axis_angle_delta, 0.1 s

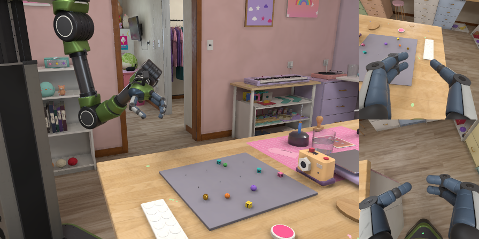R 508 -475 236, 51 -43 -74, -64 -77 0, 27, tips 0 -23 130, 12 21 131, -12 21 131. L 538 135 227, 75 -43 -50, -50 -87 0, 44, tips 0 31 145, 12 -30 146, -12 -30 146. Base. Camera 1109 -561 467, -53 80 -28, 84 55 -2

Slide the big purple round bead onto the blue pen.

right position: 0.0 -0.1 -0.1; rotation: -0.87 0.50 0.01 0.1; gripper: 2.7; thumb: 0.0 0.0 0.0; index: 0.0 0.1 0.0; middle: 0.0 0.1 0.0
left position: 0.0 -0.1 -0.1; rotation: -0.97 0.07 0.22 0.1; gripper: 4.4; thumb: 0.0 0.0 0.0; index: 0.0 0.0 0.0; middle: 0.0 0.0 0.0
base: -0.2 1.7 0.0
